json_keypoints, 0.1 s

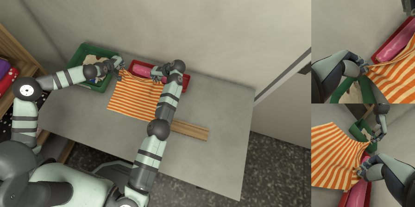R 669 -102 107, 1 4 -100, 18 98 4, 0, tips 15 37 103, 18 49 105, 4 47 105, -11 44 102. L 674 100 120, 22 -5 -97, -97 1 -22, 0, tips 12 -38 103, 19 -45 105, 4 -45 104, -11 -41 102. Base. Camera 177 -282 957, 39 15 -91, 34 -94 -1
{"right": {"points": [668.3, -107.1, 226.4, 667.6, -111.7, 106.1, 671.2, -92.0, 107.0], "thumb": [15.1, 37.1, 102.5], "index": [17.7, 49.1, 104.8], "middle": [3.9, 47.4, 104.7], "ring": [-10.8, 44.2, 102.1]}, "left": {"points": [647.1, 106.2, 236.6, 664.0, 100.1, 117.5, 683.5, 100.0, 121.9], "thumb": [11.7, -37.6, 102.7], "index": [18.8, -44.6, 105.0], "middle": [3.5, -45.3, 104.5], "ring": [-10.8, -40.9, 102.5]}, "base": [0.0, 0.0, 0.000]}

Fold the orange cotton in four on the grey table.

{"right": {"points": [665.3, -109.2, 227.7, 664.6, -113.8, 107.4, 668.1, -94.1, 108.3], "thumb": [14.7, 46.2, 98.3], "index": [17.1, 40.6, 101.6], "middle": [4.0, 44.7, 103.6]}, "left": {"points": [643.7, 106.6, 236.8, 659.5, 99.9, 117.6, 679.0, 99.6, 121.9], "thumb": [14.4, -49.2, 97.5], "index": [16.9, -36.6, 101.8], "middle": [3.8, -42.8, 103.3], "ring": [-10.8, -40.8, 102.5]}, "base": [0.0, -0.1, 0.000]}
